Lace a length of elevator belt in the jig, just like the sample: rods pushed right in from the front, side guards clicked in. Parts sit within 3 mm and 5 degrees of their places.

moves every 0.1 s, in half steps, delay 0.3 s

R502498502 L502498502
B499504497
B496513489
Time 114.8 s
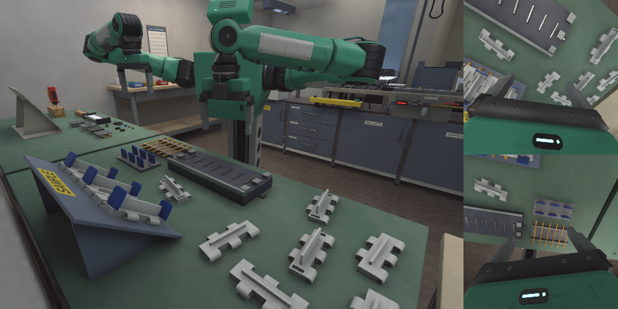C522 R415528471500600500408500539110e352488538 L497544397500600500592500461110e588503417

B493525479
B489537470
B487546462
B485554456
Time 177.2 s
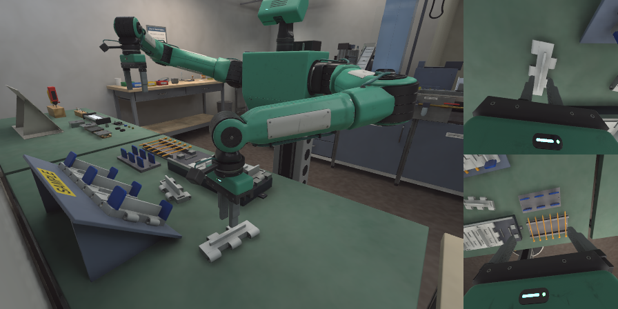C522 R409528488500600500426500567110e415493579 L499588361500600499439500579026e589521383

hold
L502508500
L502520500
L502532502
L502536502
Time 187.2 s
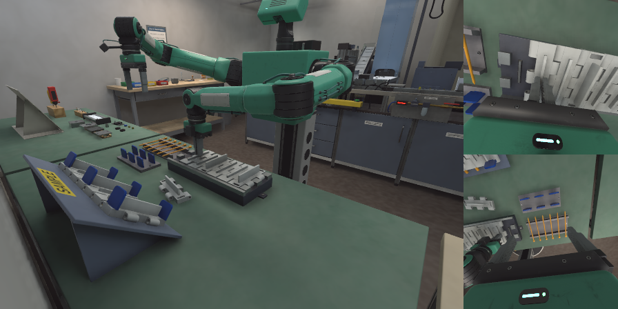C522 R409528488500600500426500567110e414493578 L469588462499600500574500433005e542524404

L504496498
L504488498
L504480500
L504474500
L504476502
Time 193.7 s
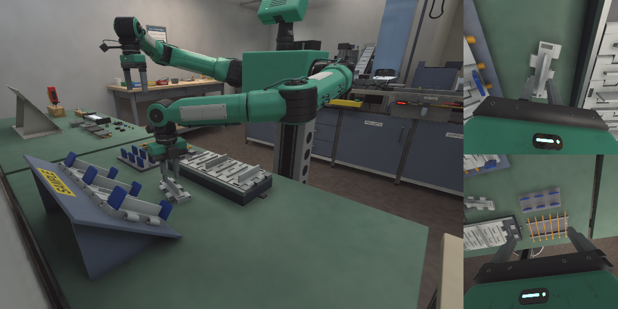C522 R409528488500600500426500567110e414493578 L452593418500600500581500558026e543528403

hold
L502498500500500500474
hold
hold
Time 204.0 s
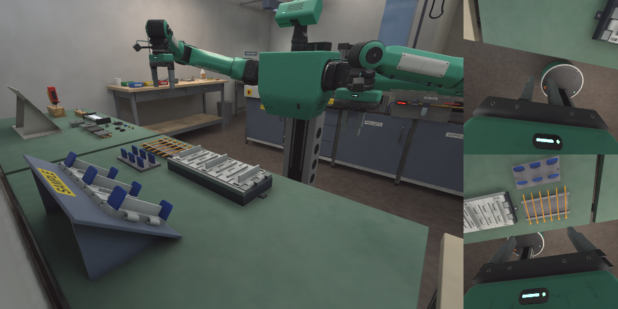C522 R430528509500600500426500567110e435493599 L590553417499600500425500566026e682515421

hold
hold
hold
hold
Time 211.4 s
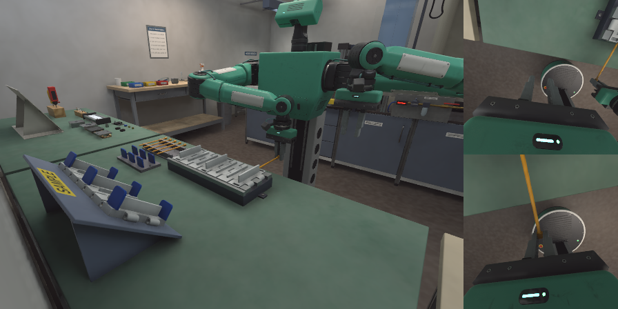C522 R548594467499600500427500568011e468525510 L590553417499600500425500566026e682515421

R451498449
R449498445
R447498443
R447498443
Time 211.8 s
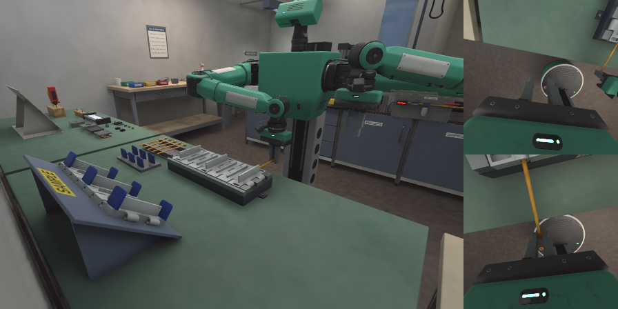C522 R540594457499600500427500568011e466525511 L590553417499600500425500566026e682515421

R453498449
R463498461
R474498474
R482498484
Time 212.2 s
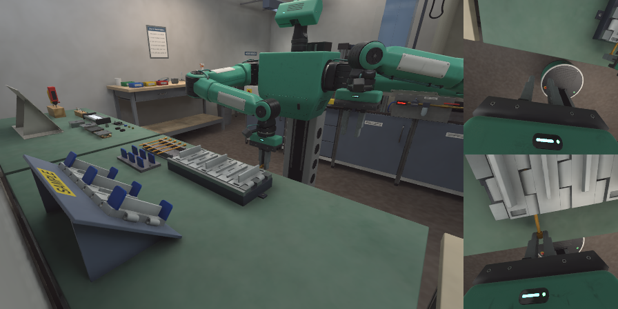C522 R529594445500600500427500568011e466525512 L590553417499600500425500566026e682515421

R492498494
hold
hold
hold
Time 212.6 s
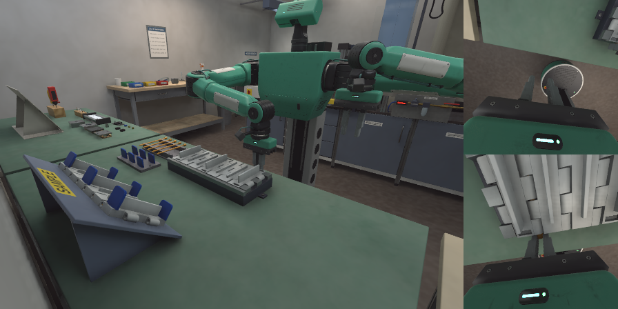C522 R525594441500600500426500568011e466525511 L590553417499600500425500566026e682515421

R500498502
hold
R500498502500500500500
hold
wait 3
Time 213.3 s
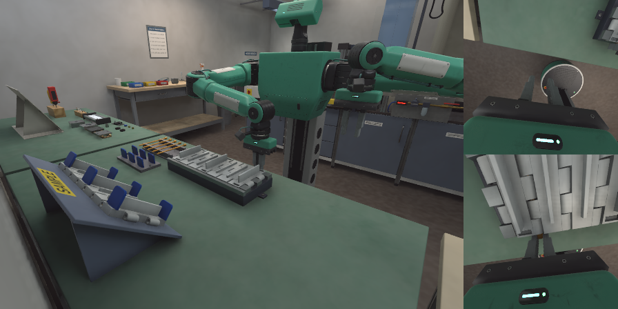C522 R525594441500600500426500568011e466525511 L590553417499600500425500566026e682515421

hold
R500498502498500500516
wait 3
R502494506
R506476510
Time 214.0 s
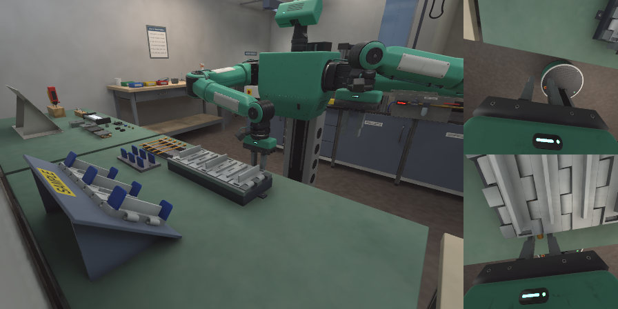C522 R525594441500600500426500568027e466525511 L590553417499600500425500566026e682515421

R506456518
R493440542502500500500
R471436565
R439458579
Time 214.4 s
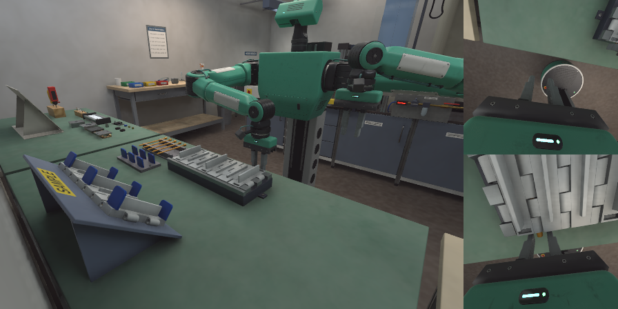C522 R526591442500600499426500568027e465522512 L590553417499600500425500566026e682515421

R412486586
R402502588
R400504586
R400504586
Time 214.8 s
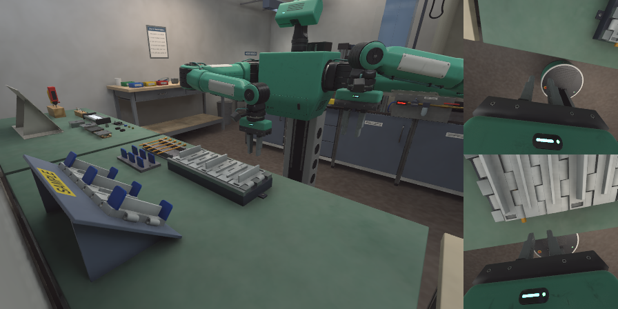C522 R517581455499600500426500568027e452517526 L590553417499600500425500566026e682515421

R400504586
R400504586
R400504586e462496623
R402504584e472496617
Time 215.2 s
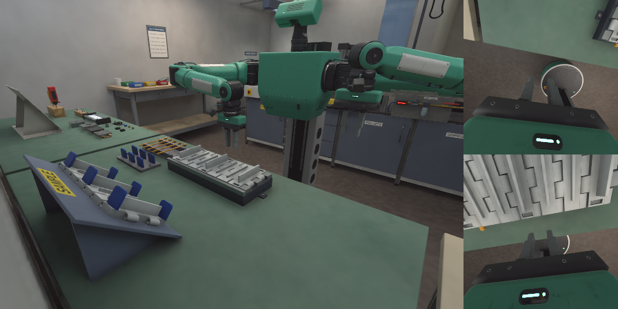C522 R496581474500600500426500568027e438517550 L590553417499600500425500566026e682515422

R400502584e480496624
R402504584e488498622
R402506584e496504618
R404508582e504504610
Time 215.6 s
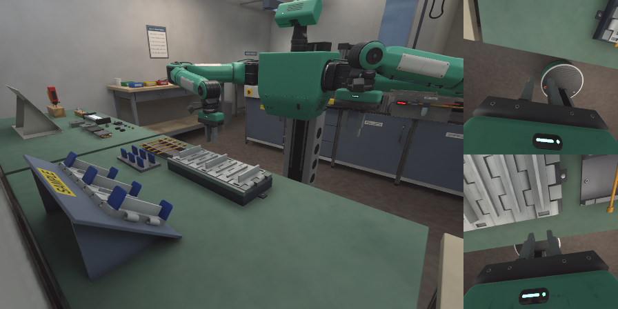C522 R474582492500600500426500568027e432516578 L590553417499600500425500566026e682515422

R413514576e508504596
R439520555e509506564
R465522531
R486518512
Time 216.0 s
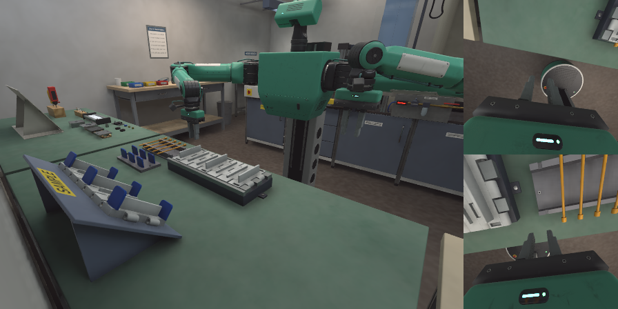C522 R453584510500600500426500568027e432517602 L590553417499600500425500566026e682515422

R496510504
hold
hold
hold
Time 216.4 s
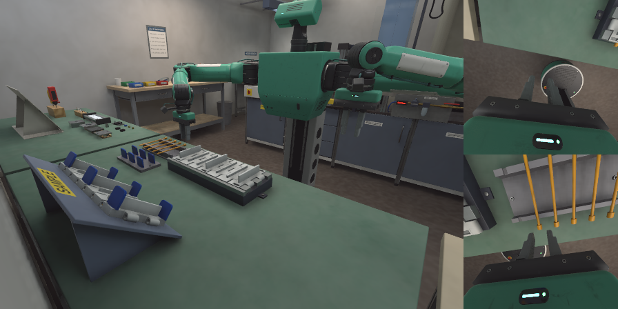C522 R446589516500600500426500568027e433518607 L590553417500600500425500566026e682515422

hold
R502498500
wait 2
R502502502
R502516500498500500500
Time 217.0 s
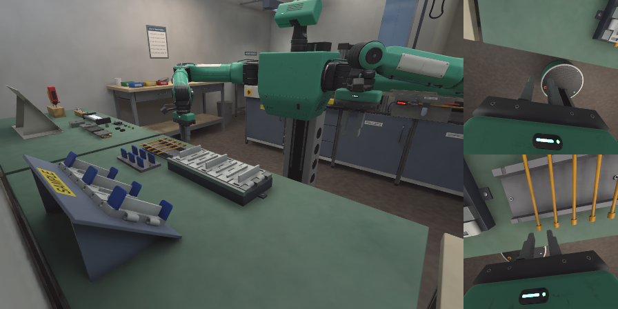C522 R446589516500600500426499568027e433518607 L590553417500600500425500566026e682515422

R502532500
R502538500
R502536500
R500522500
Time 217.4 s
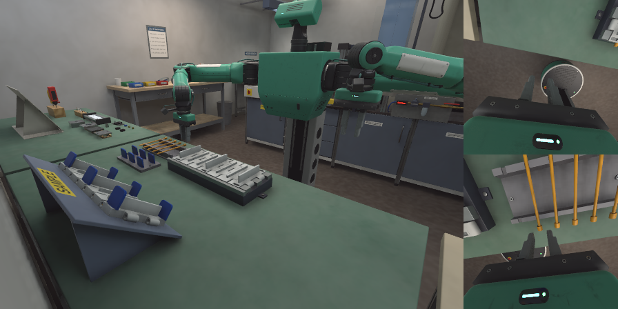C522 R446591516500600500426500568027e433520606 L590553417499600500425500566026e682515422

R500506502
hold
R502498502498500500474
hold
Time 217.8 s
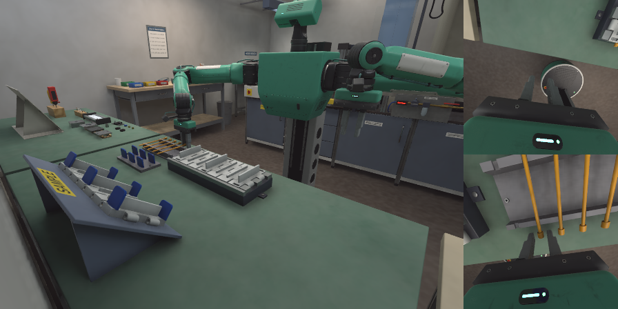C522 R446598516500600500426500568027e433522605 L590553417500600500425500566026e682515422

R500498502
hold
hold
hold
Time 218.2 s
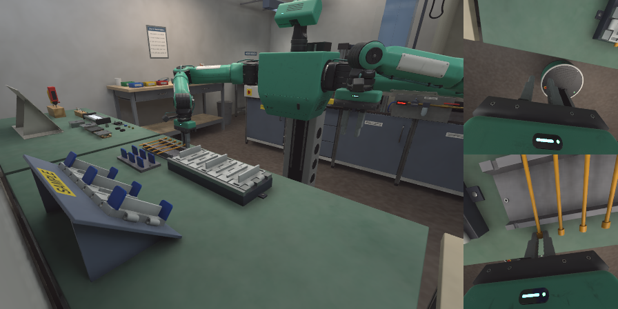C522 R446598516500600499426500568011e433522606 L590553417500600500425500566026e682515422

R502480502
R510462510
R539464537
R569478565e511488548
R587488580
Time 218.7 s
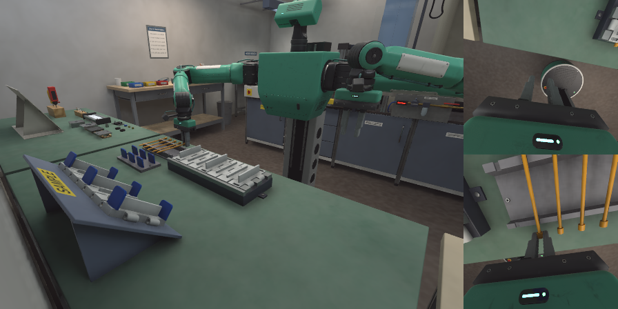C522 R447594516500600499426500568011e433521607 L590553417500600500425500566026e682515422

R593496576
R605500550
R614502516502498498500
R614502480e476508400
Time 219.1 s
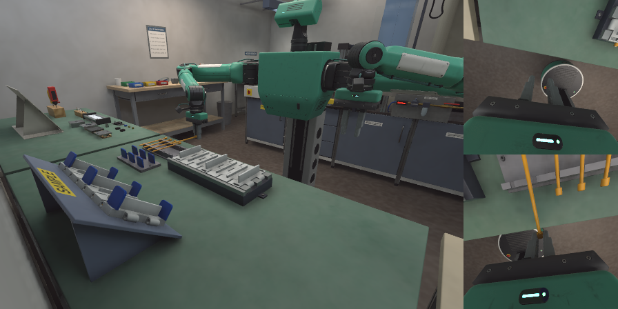C522 R464591531499600498426500568011e436520619 L590553417499600500425500566026e682515422

R611504452502500500500
R601502434
R597502426
R591502422e513516338
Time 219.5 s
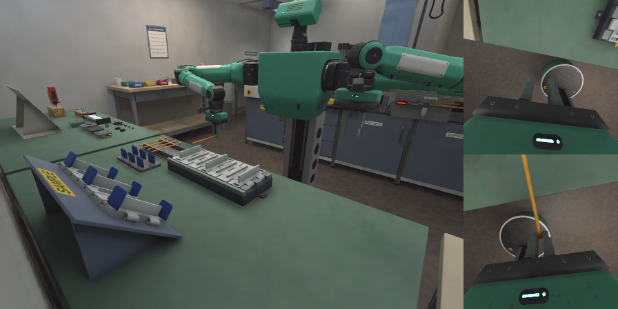C522 R488592528499600500426499567011e432522600 L590553417500600500425500566026e682515421

R592504420
R590504420
R590502420
R588502420
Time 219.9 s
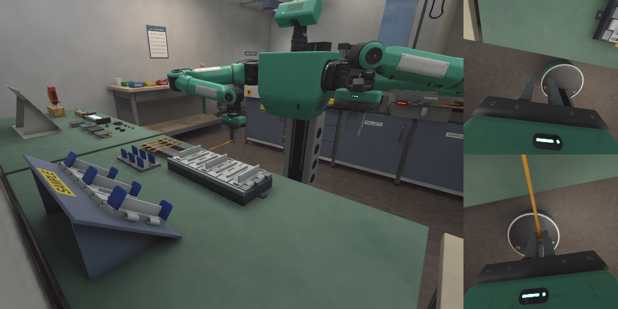C522 R509593510499600500426499567011e434526563 L590553417500600500425500566026e682515421

R588502420
R587502422
R583502426
R561502441
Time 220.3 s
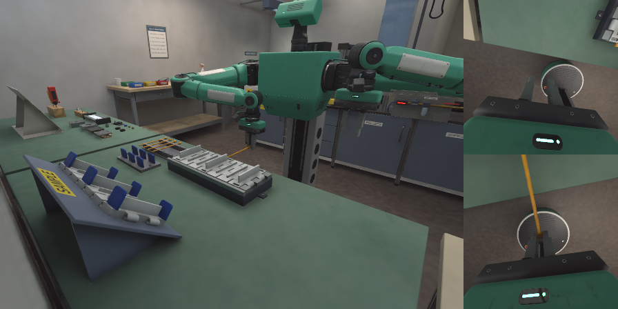C522 R528594492499600500426499567011e447531535 L590553417500600500425500566026e682515422

R533500463
R512500484
hold
hold
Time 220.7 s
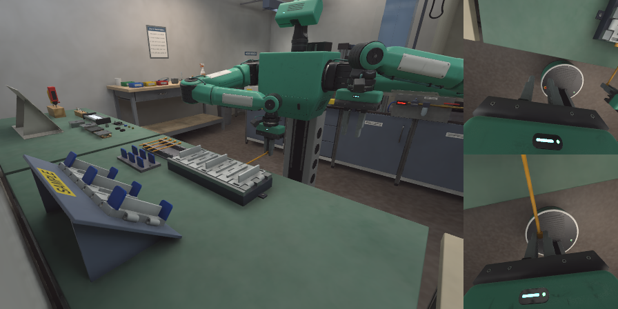C522 R542594479499600500426499567011e459533519 L590553416499600500425500566026e682515421

hold
R500498500
hold
R498498502
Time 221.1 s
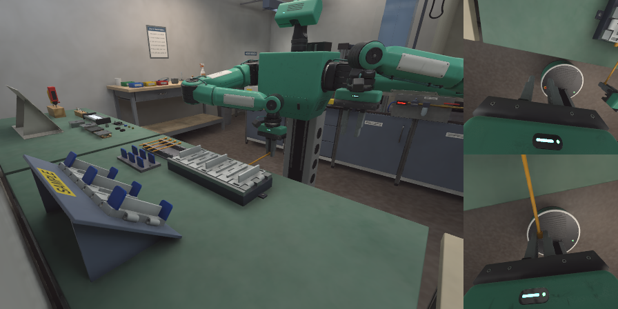C522 R542594478499600500426500567011e460533519 L590553417499600500425500566026e682515421

R492498496
R486496488498502500500
R480496482
R476498478
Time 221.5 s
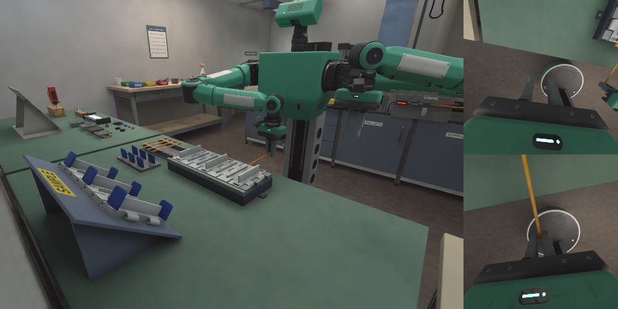C522 R542594478499600500426500567011e460533519 L590553417499600500425500566026e682515421

R469498467
R459498457
R453498449
R449498443
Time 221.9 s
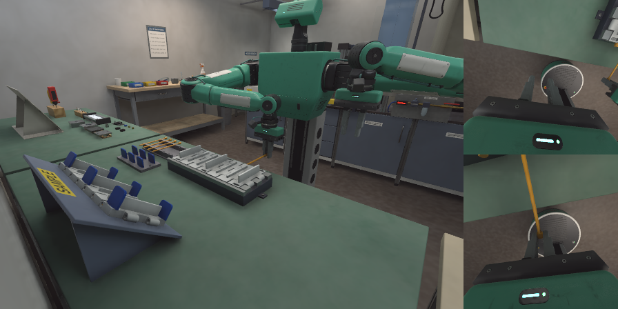C522 R536594471499600499427500568011e458532520 L590553417499600500425500566026e682515421

R445498439
R447498443
R453498451
R463498461
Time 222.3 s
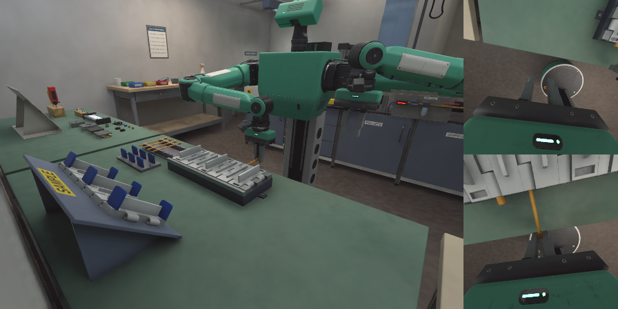C522 R526594461500600500427500568011e457531521 L590553417499600500425500566026e682515421

R475498472
R482498482
hold
R496498498
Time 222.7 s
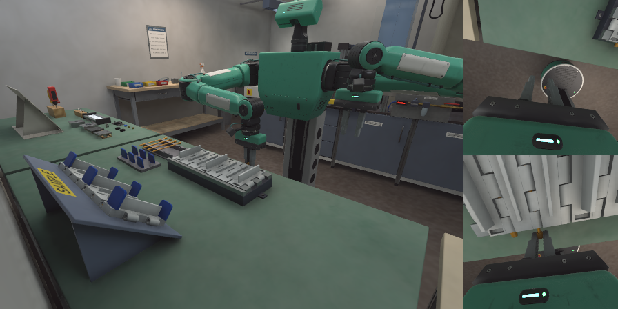C522 R516594450500600500427500568011e457530521 L590553417499600500425500566026e682515422

hold
hold
R500500502500500500500
hold
hold
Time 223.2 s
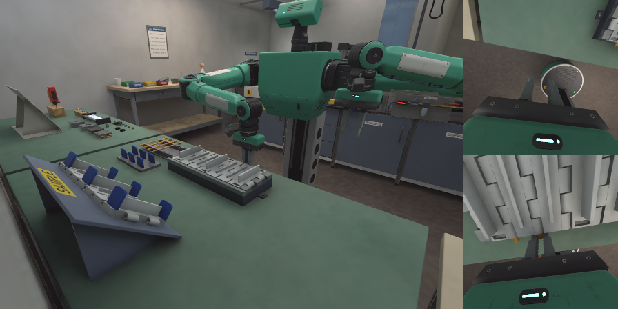C522 R516594449500600500426500568011e457530521 L590553417499600500425500566026e682515421

hold
R500498502
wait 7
R500498502500500500515
hold
hold
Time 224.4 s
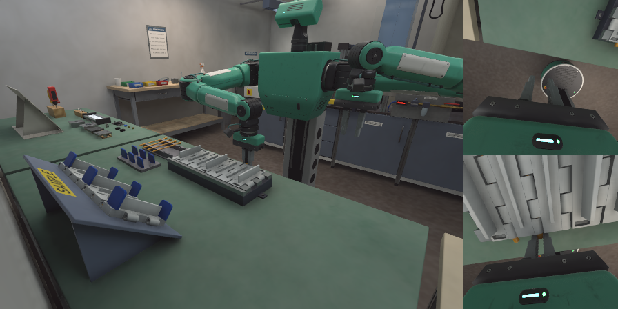C522 R516594449500600500426500568011e457530521 L590553417499600500425500566026e682515421

hold
R502496504
R504482508498500500500
R506462514
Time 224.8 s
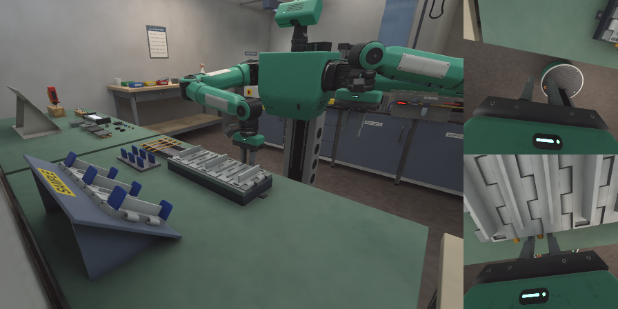C522 R516594449500600500426500568026e457530520 L590553417499600500425500566026e682515421

R495442536
R479434560
R449454575
R418480582
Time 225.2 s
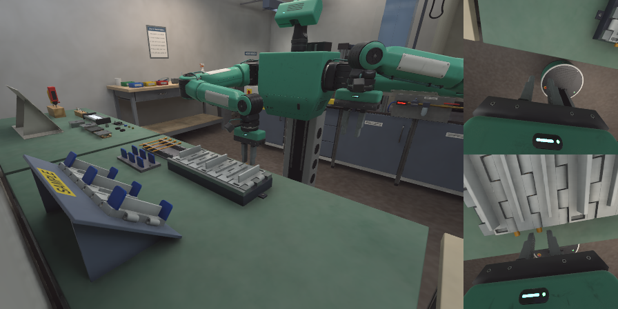C522 R516587452500600499426500568026e455526523 L590553417499600500425500566026e682515421

R404500584
R400504584502500500500
R402504584
R404504584
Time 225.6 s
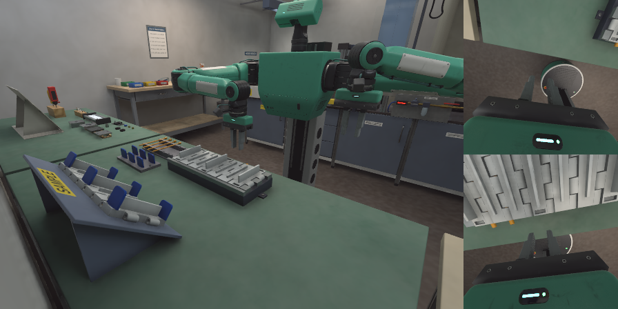C522 R501581469500600499426501568026e442522541 L590553417499600500425500566026e682515421

R404504582
R402504584
R404504582e484490618
R402504582
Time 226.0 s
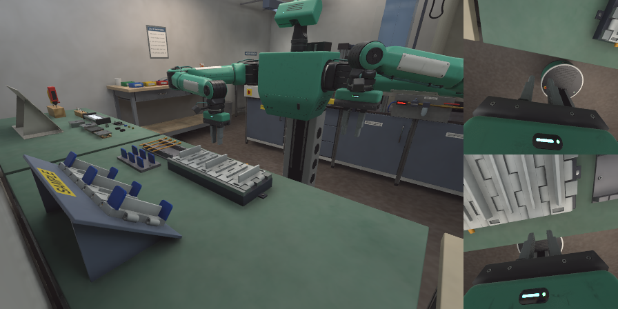C522 R480582487500600499426500568026e433522568 L590553417499600500425500566026e682515422

R404504582
R402504582
R406508580
R411514576
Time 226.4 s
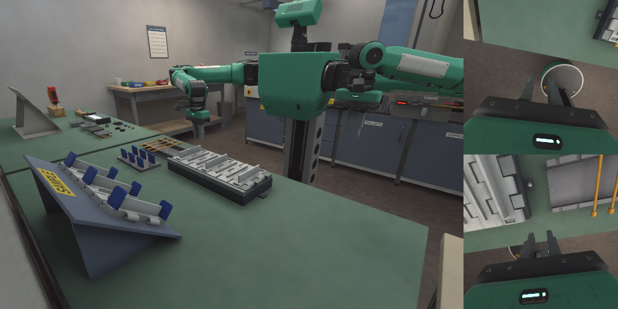C522 R459583505500600499426500568026e431521594 L590553417499600500425500566026e682515422

R435520557
R461522533
R484518514
R496510504
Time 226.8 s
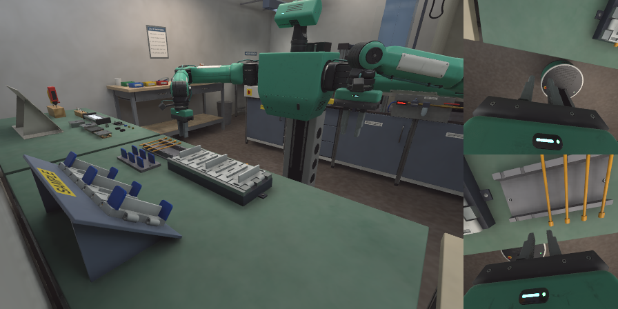C522 R442586520500600499426500568026e434522610 L590553417499600500425500566026e682515422

hold
R502500502
Re498490494
hold
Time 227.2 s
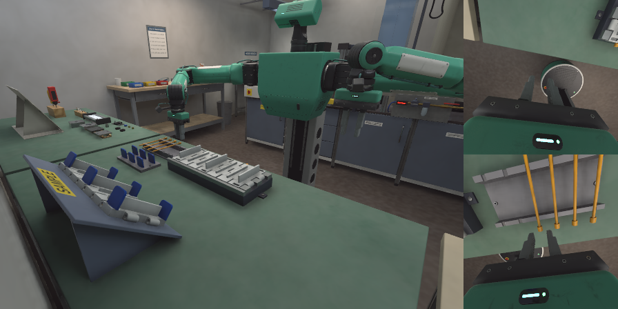C522 R438589522500600500426500568026e435523615 L590553417500600500425500566026e682515421

hold
R502516502
R502532502
R504538502500498500500
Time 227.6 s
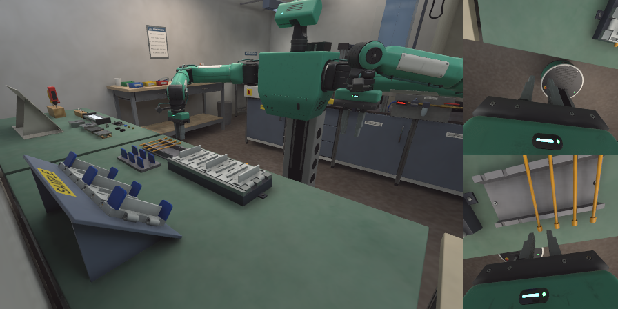C522 R438589523500600500426500568026e435521615 L590553417500600500425500566026e682515422

R504534502
R502520500
R502506502
hold
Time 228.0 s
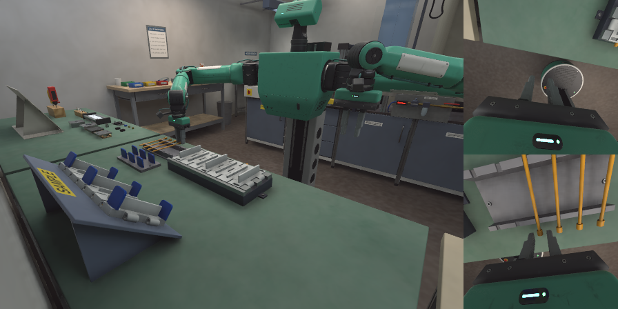C522 R439597523500600500426500567026e435524614 L590553417500600500425500566026e682515422

R500498502500500500474
hold
hold
hold
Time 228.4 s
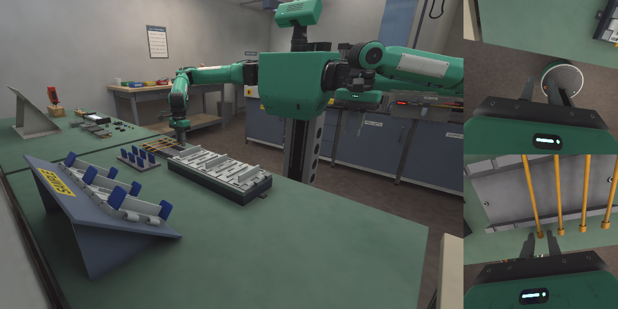C522 R439598523500600500426500567025e435524614 L590553417500600500425500566026e682515422

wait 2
R504478502
R514460508
R551464529
R589480550
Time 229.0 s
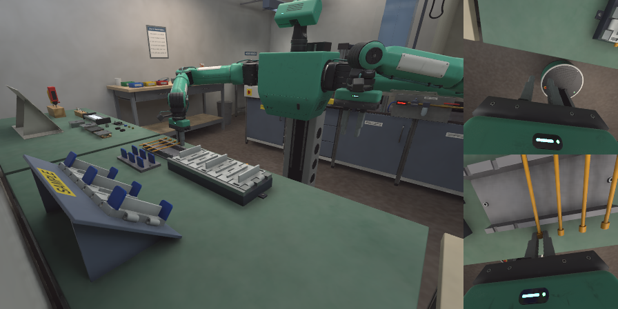C522 R439597523500600500426500567011e435524614 L590553417500600500425500566026e682515422

R607490558500502500500
R613498554500502498500
R619502532
R622502504e483510448
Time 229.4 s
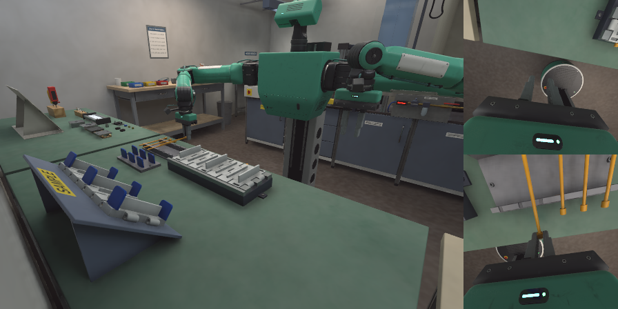C522 R452591530499600500426499567011e437523621 L590553417500600500425500566026e682515422

R619502474e472514401
R615502448e471522361
R607504430e479528338
R601504422
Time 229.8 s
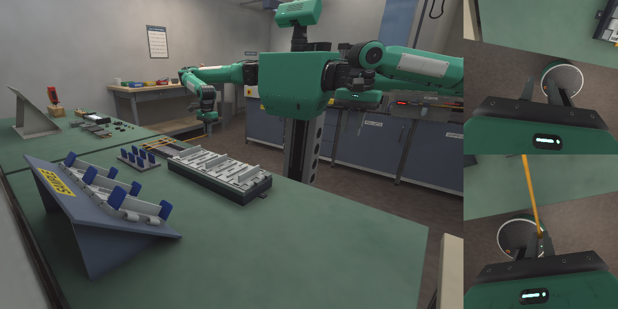C522 R478592534499600500426500568011e435525612 L590553417500600500425500566026e682515421

R596502418
R592502416
R592502416
R594504416e551518355
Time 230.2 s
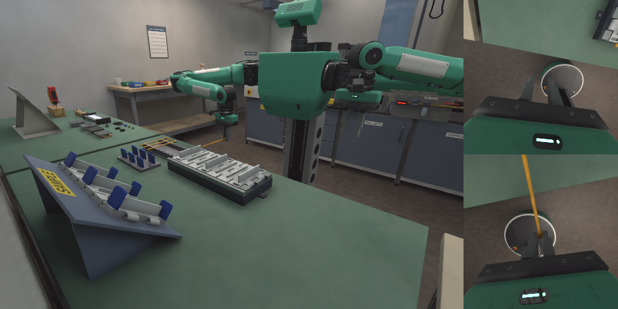C522 R500593517500600500426499568011e433531575 L590553417500600500425500566026e682515421

R592504416
R585502422
R563500437
R537500459
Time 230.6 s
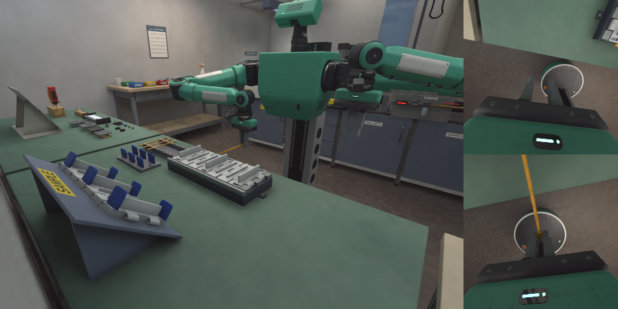C522 R520594498500600500426499568011e443536543 L590553417500600500425500566026e682515422

R514500482
R504498496
hold
hold
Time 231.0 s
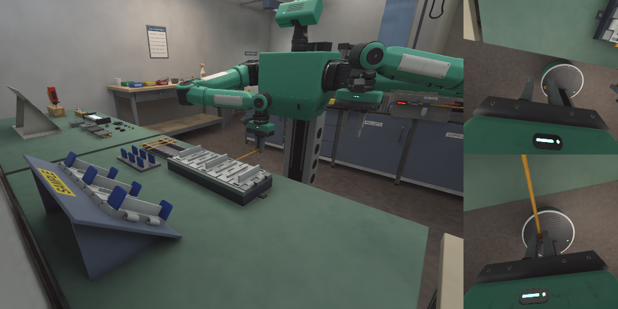C522 R533594486500600500426500568011e451537530 L590553417499600500425500566026e682515421

hold
hold
hold
R498500504
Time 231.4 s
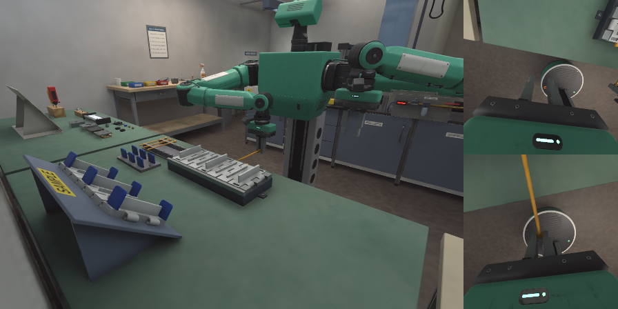C522 R533594486500600500426500568011e451537530 L590553417499600500425500566026e682515421

hold
hold
R498498502
hold
hold
